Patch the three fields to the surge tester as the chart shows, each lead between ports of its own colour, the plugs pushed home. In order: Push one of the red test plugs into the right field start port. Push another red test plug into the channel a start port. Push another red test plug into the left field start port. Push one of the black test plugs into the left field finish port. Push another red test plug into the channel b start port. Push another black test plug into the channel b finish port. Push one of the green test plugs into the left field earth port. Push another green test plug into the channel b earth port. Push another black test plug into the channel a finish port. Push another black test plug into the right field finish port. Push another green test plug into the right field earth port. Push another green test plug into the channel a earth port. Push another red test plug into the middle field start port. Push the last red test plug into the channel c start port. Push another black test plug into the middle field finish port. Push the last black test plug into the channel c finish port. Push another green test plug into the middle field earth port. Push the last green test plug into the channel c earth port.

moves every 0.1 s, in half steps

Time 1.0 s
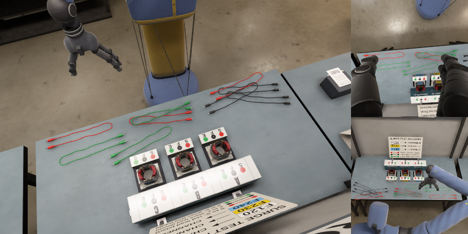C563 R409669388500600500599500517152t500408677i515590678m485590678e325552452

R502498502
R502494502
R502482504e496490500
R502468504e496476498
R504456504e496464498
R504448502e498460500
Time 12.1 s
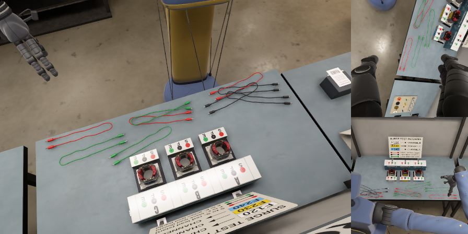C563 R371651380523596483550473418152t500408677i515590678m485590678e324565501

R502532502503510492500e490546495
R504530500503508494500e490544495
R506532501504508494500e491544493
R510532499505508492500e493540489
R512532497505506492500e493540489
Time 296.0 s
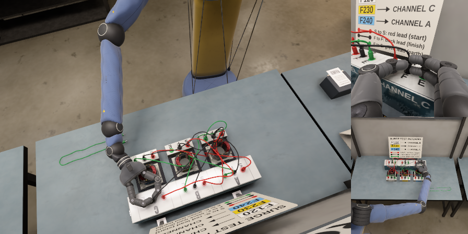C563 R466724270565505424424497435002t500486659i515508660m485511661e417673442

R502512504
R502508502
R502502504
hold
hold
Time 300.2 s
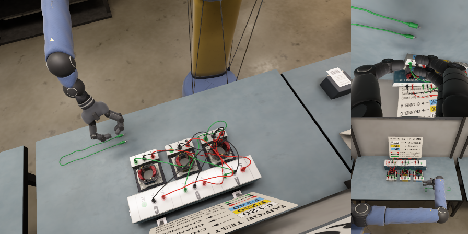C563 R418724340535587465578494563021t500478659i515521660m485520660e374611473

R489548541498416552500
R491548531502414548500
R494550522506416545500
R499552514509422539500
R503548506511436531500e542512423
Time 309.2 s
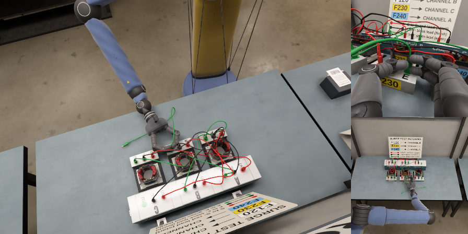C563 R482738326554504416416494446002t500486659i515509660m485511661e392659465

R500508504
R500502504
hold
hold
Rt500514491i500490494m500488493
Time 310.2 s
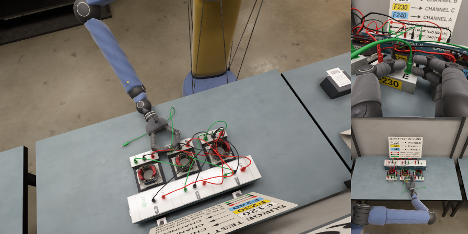C563 R482739327554504416416494446016t500479660i515519660m485517659e391659466

Rt500498499m500508501
Rt500501499
R498496504m500505501
R493490511
R486486521m500502501
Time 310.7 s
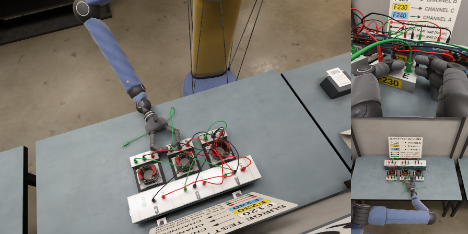C563 R481738327553505416416494446022t500478658i515521660m485524660e390658466

R481482533m500499501e481474512
R481470539501496508500m500497500e471454516
R481450537502490522500m500496500
R473444536505482541500
R457450539507478561500
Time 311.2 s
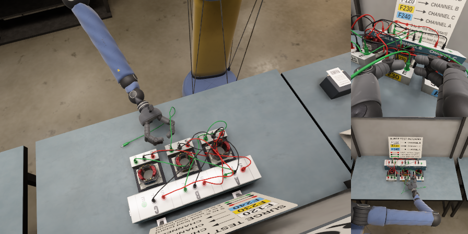C563 R475730336557515419421482441020t500478658i515521660m485521660e381641473

R439460539508474575500
R421470532507470583500
R406482518507468585500
R401496506511466583500
R402508498515464580500
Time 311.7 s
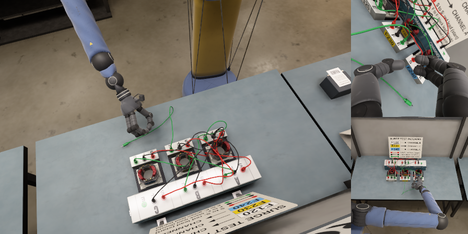C563 R453726343548559435469443424020t500478658i515521660m485520660e372616483

R405518490520460576500
R413524485524458572500e524506432
R429528484528456569500
R443532483535454567500
R463542485539456559500
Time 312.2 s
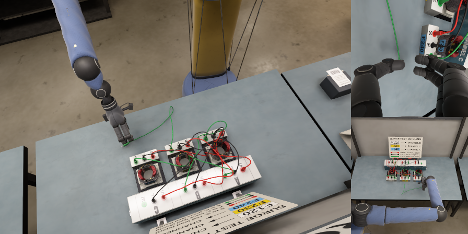C563 R430735340520592465535460415020t500478658i515521660m485520660e378617466

R481548488540460551500
R495544494535470539500
R502532498526482528500
R502516502
R502502502505498506500
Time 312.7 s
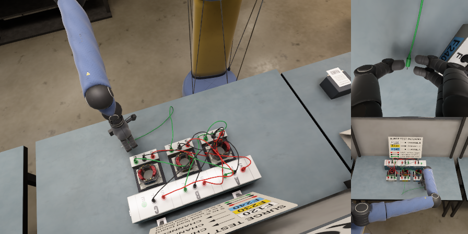C563 R427745339497600491561494421020t500478658i515521660m485520660e392623443

hold
hold
R504498500
hold
R504498500
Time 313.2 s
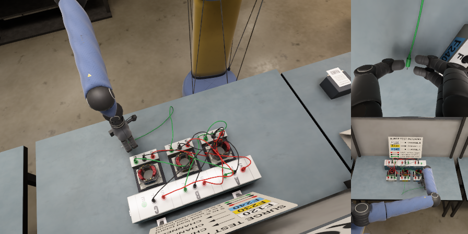C563 R427746339496600492562496421020t500478658i515521660m485520660e394624441

hold
hold
hold
R502510504i500499500m500499500
R502522504t500502499i500497499m500497499
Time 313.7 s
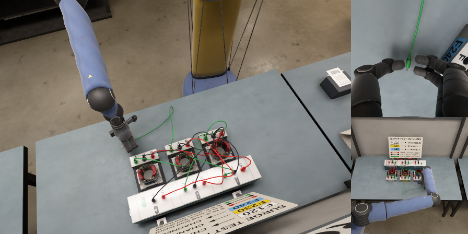C563 R427748339496600492562497421020t500478658i515520660m485520660e394624441

R502524504500502502500t500500499i500499500m500499500
R500518502t500503499i500497499m500497499
R502512502t500500501i500499500m500499500e507504493
R502506504t500503499i500497499m500497499
Rt500500501i500500501m500500501
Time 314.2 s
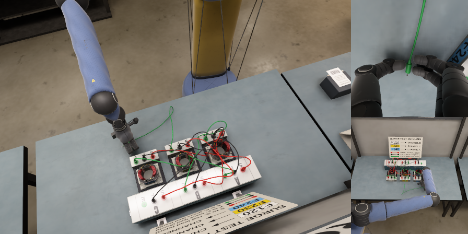C563 R427752339495600492561497421014t500481657i515517659m485517660e395626440

Ri500500501
Rt500504501i500496501m500496500
Rm500495500
R502498502t500505500i500496500m500495499
Rt500504500i500496500m500495500
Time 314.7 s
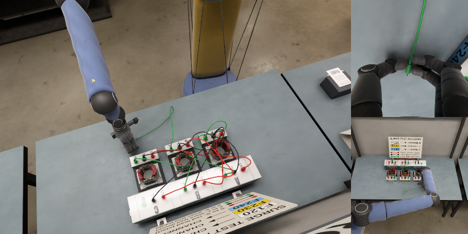C563 R427752339495600492561497421007t500485659i515514660m485514660e395626440

Rt500499500i500496501m500500499
Rt500498500i500496501
Ri500495500m500501499
Ri500495500
Ri500495500
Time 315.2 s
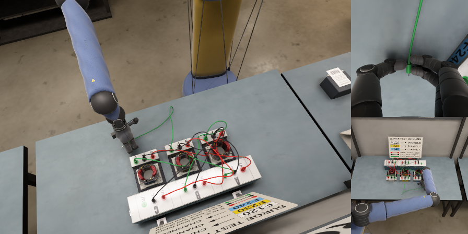C563 R427752339495600492561497421007t500483659i515509660m485514660e395626440

Ri500495500
Rt500503499i500499500m500499500
Rt500506497i500498498m500496498
Rt500509496i500496497m500494498
Ri500495497m500494497
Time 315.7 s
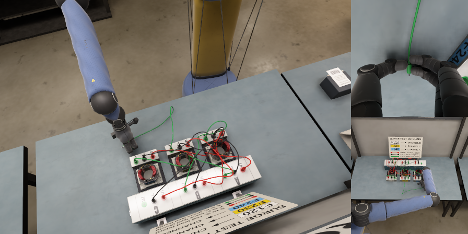C563 R427752339495600492561497421004t500485658i515508659m485514660e395626440

R502494502
R502488502
R502478502
R502466502t500504498i500496498m500496498
R502460502
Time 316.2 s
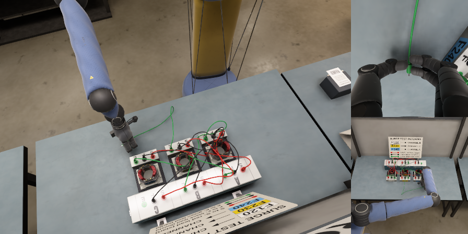C563 R427747339495600492561497421003t500485658i515508660m485514660e394624441

R502458502
R502466502
hold
hold
R502496502
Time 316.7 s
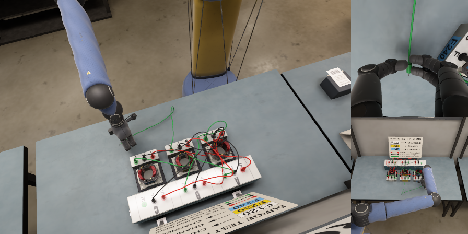C563 R427743339495600492561497421003t500485658i515508660m485514660e393622442

hold
hold
hold
R502494504
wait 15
R506464504491508489500t500505497m500495498
